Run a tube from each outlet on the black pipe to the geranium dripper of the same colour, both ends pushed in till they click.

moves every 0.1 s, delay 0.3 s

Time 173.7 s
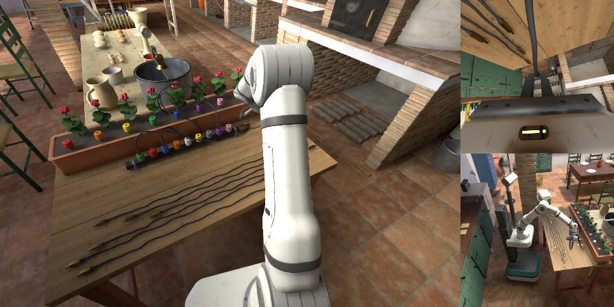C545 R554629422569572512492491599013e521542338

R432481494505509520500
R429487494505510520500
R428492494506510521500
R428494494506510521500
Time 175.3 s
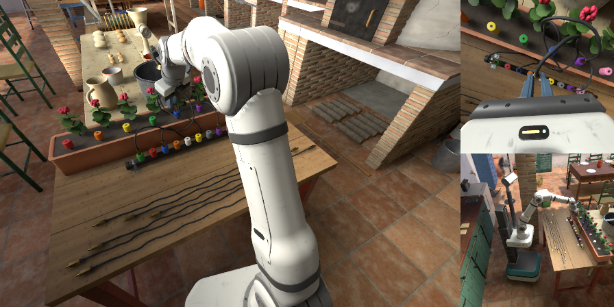C545 R442607416471590533563492578013e504531318

R472527522501502504500
R483520515
R493510507
hold
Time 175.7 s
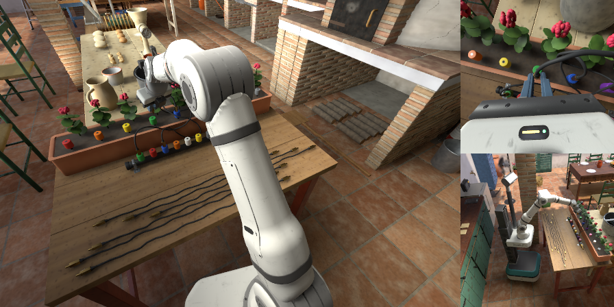C545 R421617425459582539569500572013e494540326

hold
hold
hold
hold
hold
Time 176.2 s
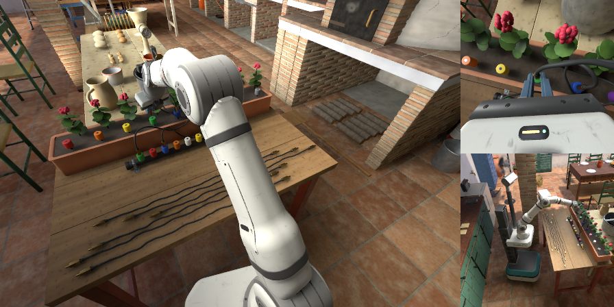C545 R418621427459582540569500572013e491545330

R502504499501500501500
R504508497502500502500
R502507498
R500504501
R498503503
R498503503
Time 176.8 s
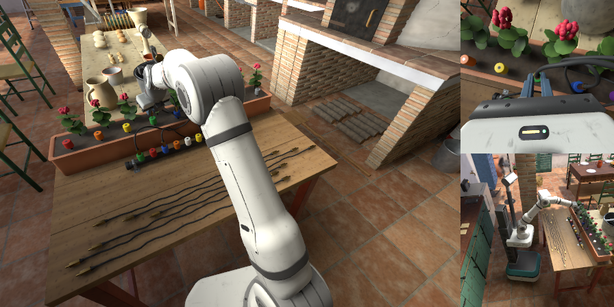C545 R419623427458581541569500572013e491544329

R498502501
R499503500
R500505501
R500508501
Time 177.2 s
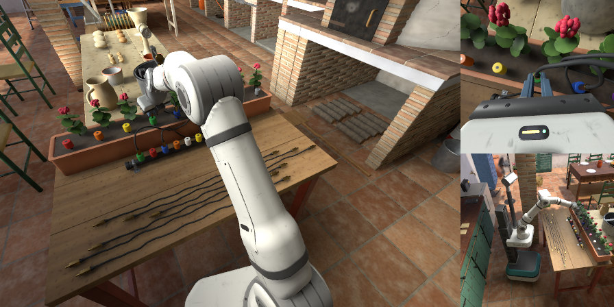C545 R419624428458581541569500572013e491545330

R500511501499500499500
R500514501499501499500
R499516501498507498500
R499517501498514498500
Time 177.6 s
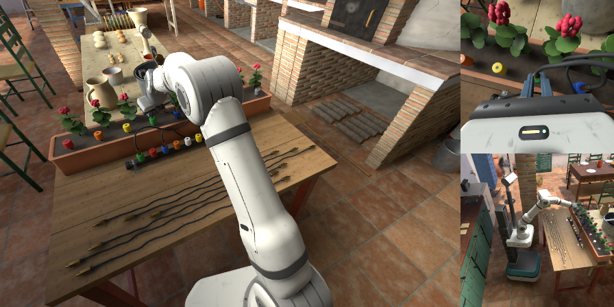C545 R418625428457580541569500572013e490545331

R499518501497521498500
R499518501497526499500
R499518501497522499500
R499519501497513499500
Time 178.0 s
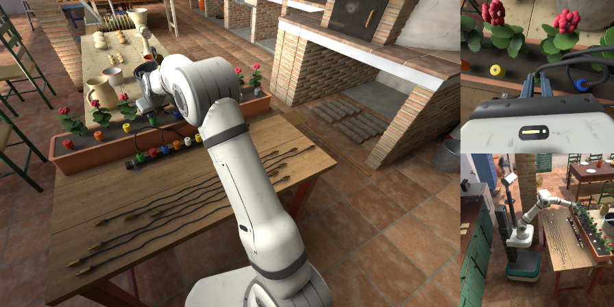C545 R418626428462580546576499565013e489546331

R500520501496498499500
R500522500496485498500
R500522501497477498500
R500521501498475497500
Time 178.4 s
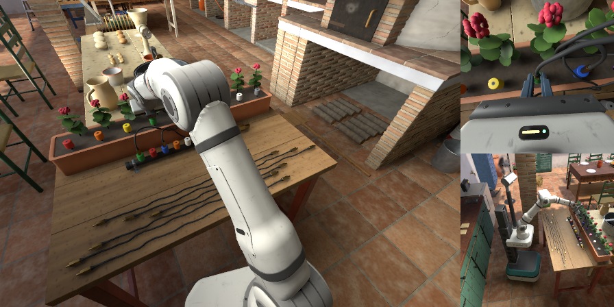C545 R418626429476580555592500540013e484546329

R500519501498481497500
R500518501498489497500
R500513501498495497500
R501507500498498498500
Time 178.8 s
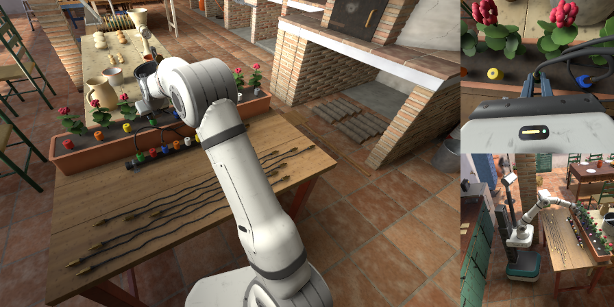C545 R418628429461580546577500564013e488546331

R501503500499500499500
R501499500
R501498500
hold
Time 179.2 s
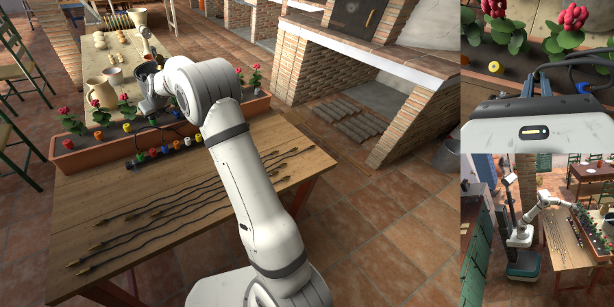C545 R418628428457580541569500572013e490546332

hold
hold
hold
R501498500500500500515
hold
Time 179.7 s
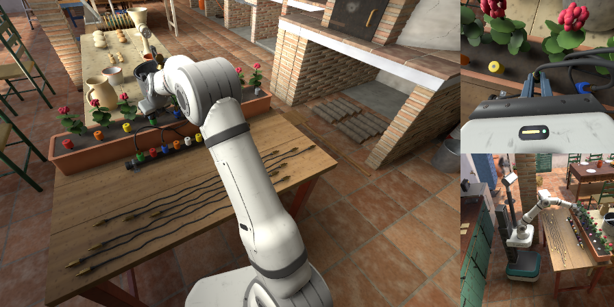C545 R418628428457581541569500572013e490546331

hold
hold
hold
hold
R502497498
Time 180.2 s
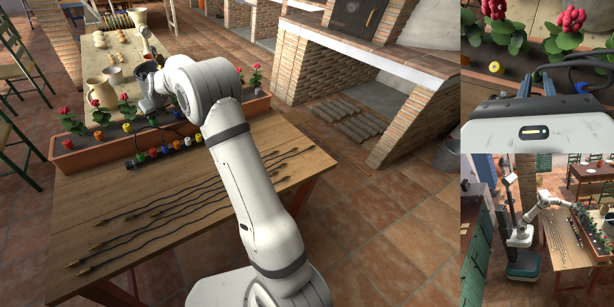C545 R418627428457581541569500572027e490546331

R506489494
R513479487500501500500
R522470479498502500500
R527467471494505501515
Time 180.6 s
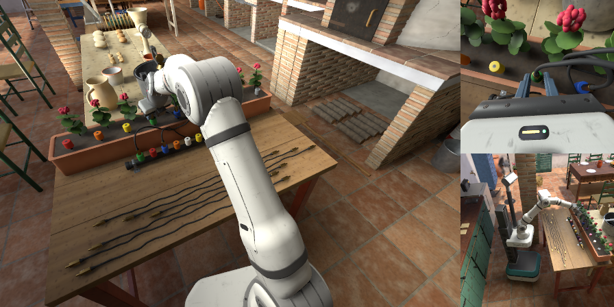C545 R419627427457581541569500572028e490546331

R527472465487510502500
R519480460481514503500
R507489456479516503500
R496495454479516502500
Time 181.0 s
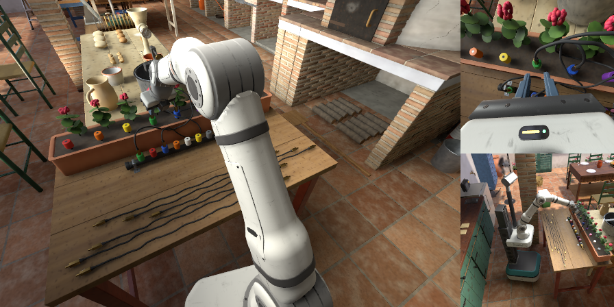C545 R428615418459582538573505568028e497536322

R489500453478516502500
R485502455478516503500
R482504456479516503500
R481505456479516503500
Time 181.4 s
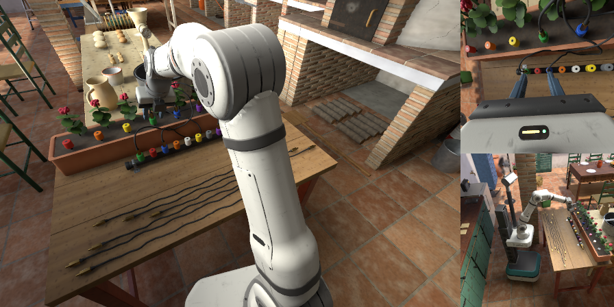C545 R431610399462590522586525545043e502530313

R480506457479516503500
R479506458479516503500
R479506458479516503500
R479506458479516503500
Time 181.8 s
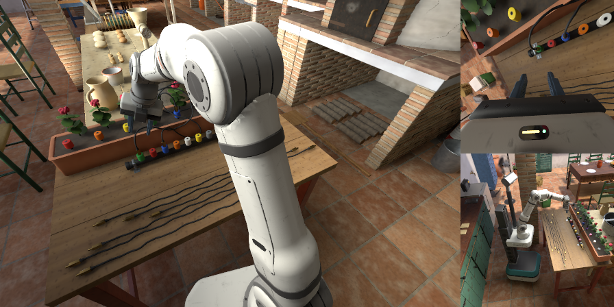C545 R424612380462592503592538513043e500529309

R479506459479516503500
R478507459479516503500
R479509460479516504500
R480510460479515504500
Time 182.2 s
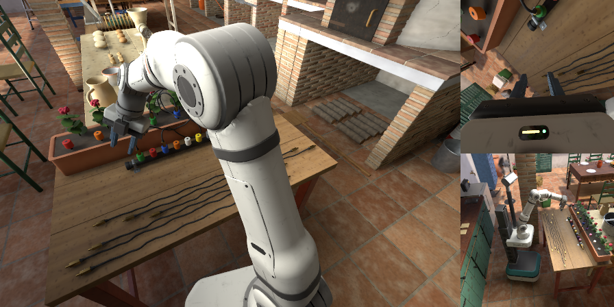C545 R415614363457589485589540479043e498528307

R480512461479515503500
R480515462480516503500
R481520464480516503500
R484525468479516503500
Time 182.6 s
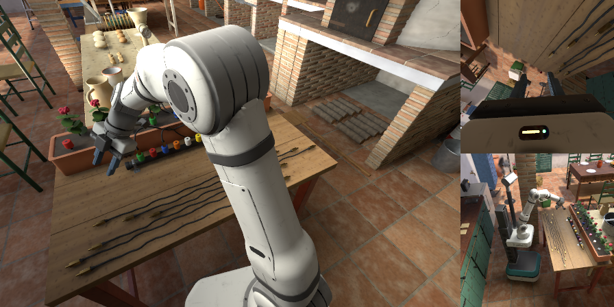C545 R406618345448580470579532448043e495529305

R487533477479516503500
R492540486481515503500
R496545494484512503500
R499544499489509502500
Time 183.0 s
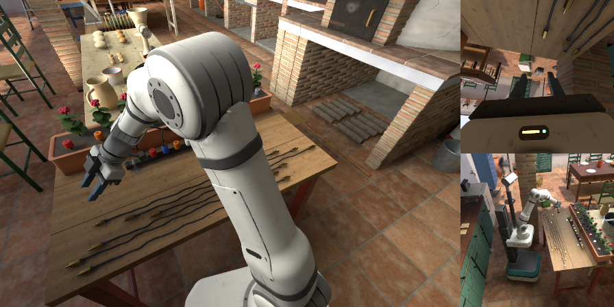C545 R398628331437568462562515423043e491530305

R500535501495505501500
R501522500
R501509499500500500500
hold
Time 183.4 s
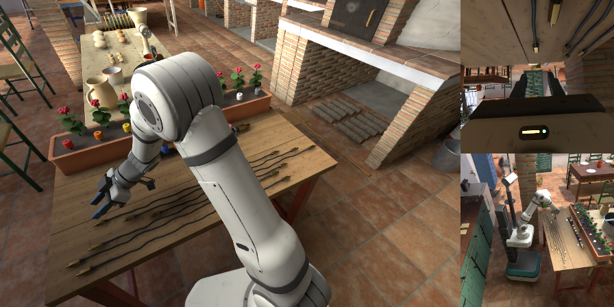C545 R397646329429558460549500413043e482538313

hold
R500500500
hold
hold
hold
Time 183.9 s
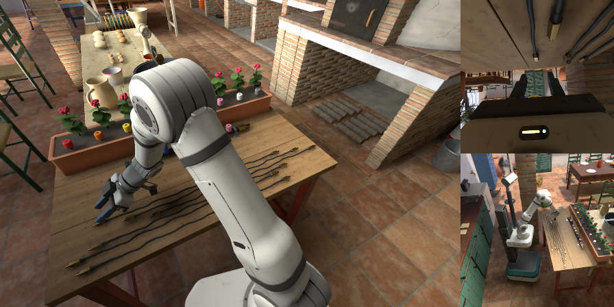C545 R397650329428557460548500412043e480541315

R497508498500500500485
R495517497
R494524497
R496525497
R498519498
R499511499
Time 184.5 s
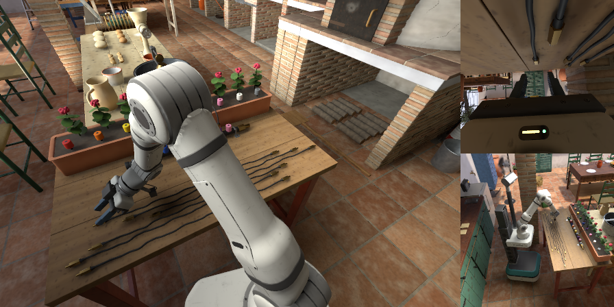C545 R396653328428557460548500412043e477543317

R500504500
R499502501500501500467
R499502502
hold
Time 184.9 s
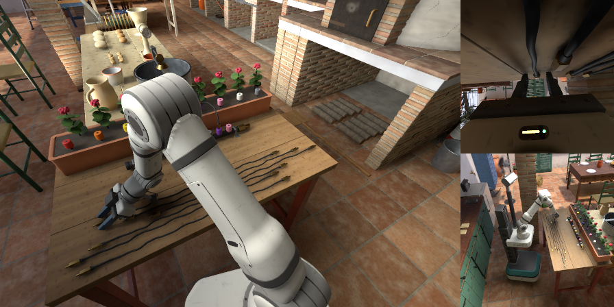C545 R395661327428557460548500413033e473548319

hold
R499500501
R499491501501500499500
R499479500502499499500
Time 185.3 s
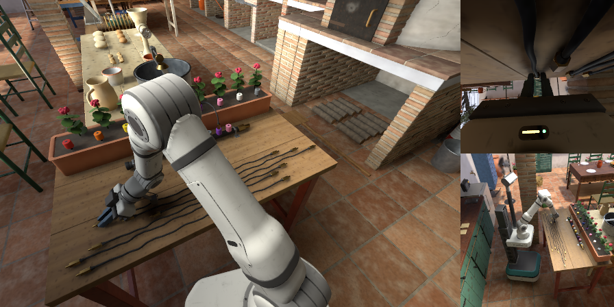C545 R395661327428557460548499412013e473548320

R500462499506496498500
R500451499512492496500
R500446499517488494500
R501446500519486492500
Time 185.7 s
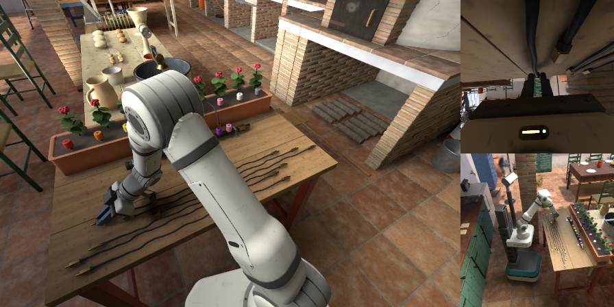C545 R395657327429558461548500412013e475546317

R501448503520486491500
R501450508521486492500
R502456520521486492500
R504464533521485491500
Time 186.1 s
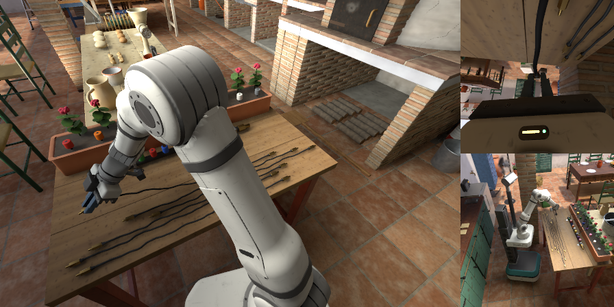C545 R395636327440571464562514423013e485533305

R506473543521485491500
R506480547521486492500
R507484549522486492500
R506487550522486491500
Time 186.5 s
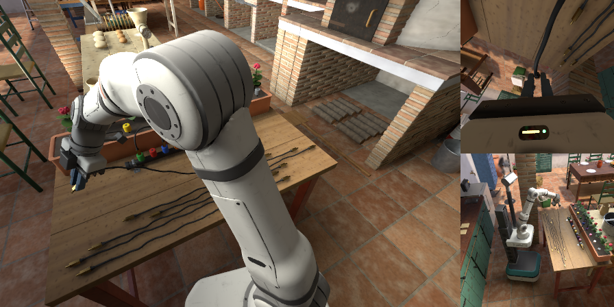C545 R395617335455587478579526444013e490528299

R506490551521485491500
R506492552521485492500
R506495553522486492500
R504497553522486492500
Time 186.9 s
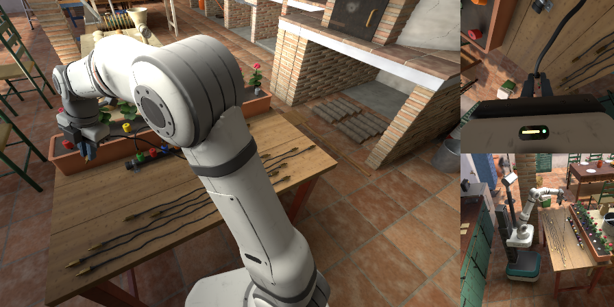C545 R398609356469595498591529471013e488531302

R502501553521485492500
R500505553521485492500
R498511553522486492500
R495517551521486492500
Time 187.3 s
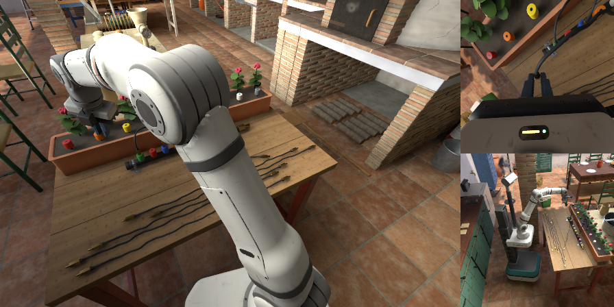C545 R400607378478595522597523499013e484535308

R491524547517488493500
R489528542513492495500
R490524532507496498500
R493518521
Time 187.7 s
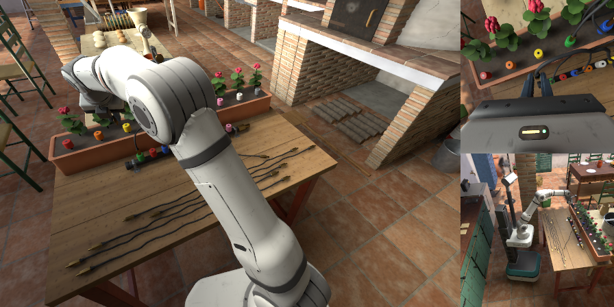C545 R399610400482587546597508525013e479541314

R497509510
hold
hold
hold
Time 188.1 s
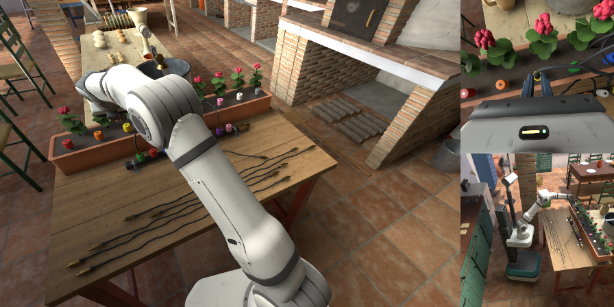C545 R396620414482582554595500532013e473550322

hold
hold
hold
hold
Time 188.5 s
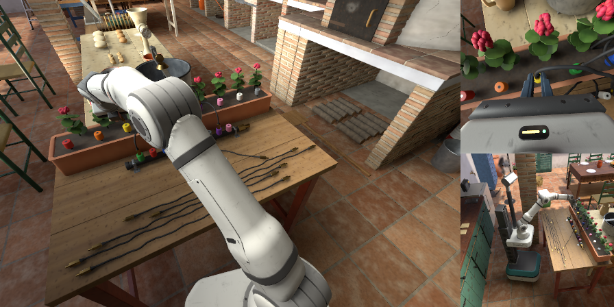C545 R395621415481582554595500532013e473551323

hold
R501503497501500500500
R502506495502500500500
R501506497
R500504501
R500504503
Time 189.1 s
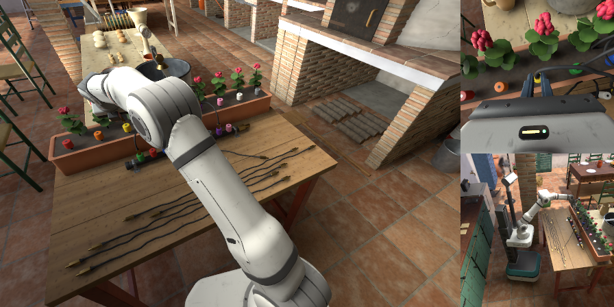C545 R395621415481582554595500532013e473551322

R500502503
R499502502
R499503501
R500505500
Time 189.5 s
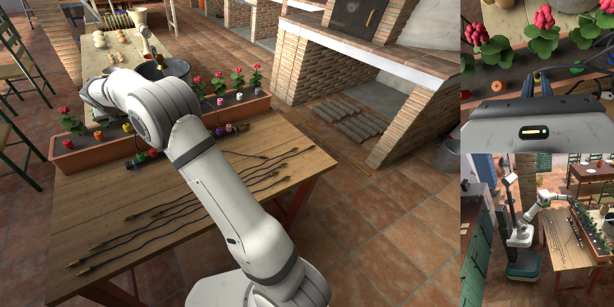C545 R396624415481581555595500532013e473551322

R500507500
R500511500499500499500
R500514501498501499500
R500516501497507499500
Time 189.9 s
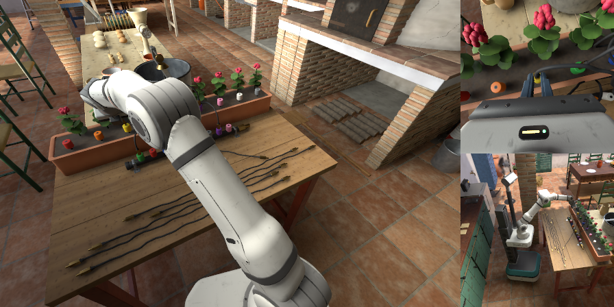C545 R395624415481581556595500532013e472552323

R500516501497514499500
R500518501497522499500
R500518501497527499500
R500519501497522499500
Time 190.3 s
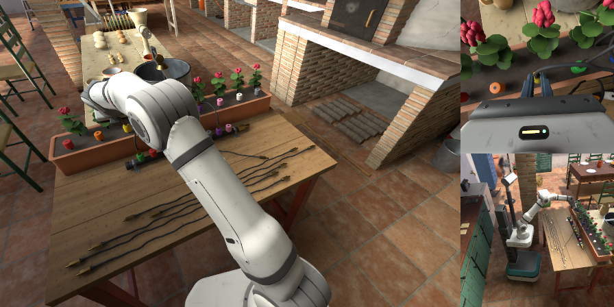C545 R395625416483581556596500529013e471553324

R500519501497512499500
R500521501497496499500
R500523501496482499500
R501522501496476499500
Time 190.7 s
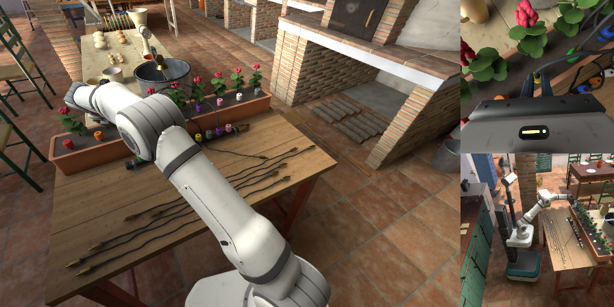C545 R395626416502581559600500497013e464560324

R501520501497476498500
R500519501497483498500
R500516501497490498500
R500510501498496498500
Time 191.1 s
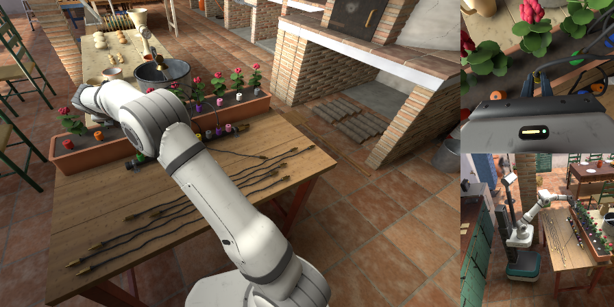C545 R394627416490581558599501515013e467556324

R500504500499499499500
R500500500
R500497500500500500500
hold
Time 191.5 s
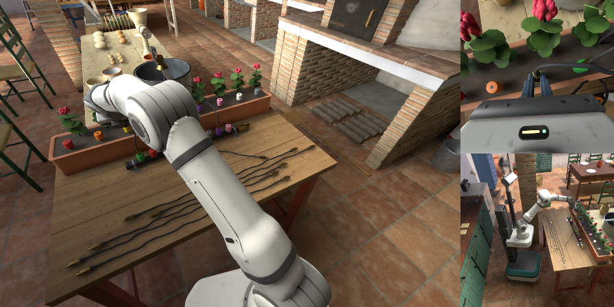C545 R395628416481581556595500532012e471553324

R500496500
hold
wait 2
R500498500501500500510
R500499500501500500506
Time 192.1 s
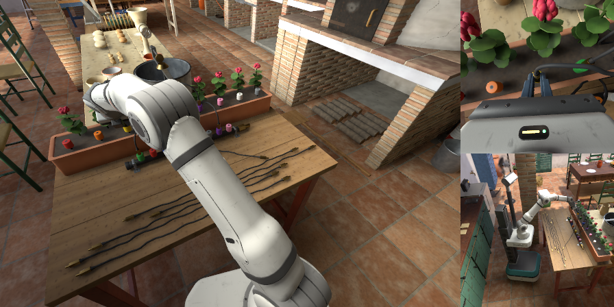C545 R395628415482582555595499532012e472553323

R500496500
R501495499500500500482
hold
hold
hold
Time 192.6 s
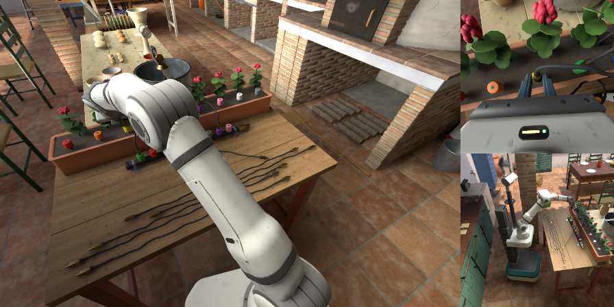C545 R395627415482581555595499532017e472552323

hold
R500503500
R500507500499500500500
R500511500498502500500
R500515501498505499500
R500517501498513499500
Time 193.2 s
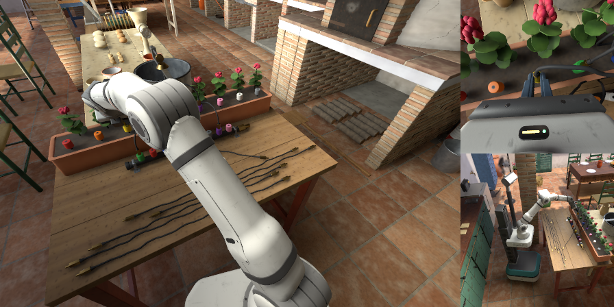C545 R395627415482581555595499532012e472552323

R500519501497519499500
R500519501496518499500
R500519501496512499500
R500519501497499499500
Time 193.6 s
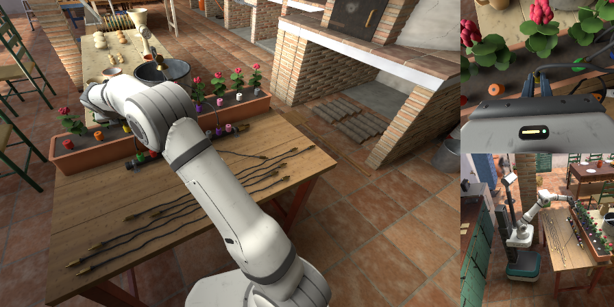C545 R395627416486581557597500524012e469554324

R500519501497487498500
R500519501496481498500
R500517501497481498500
R500513501498488498500
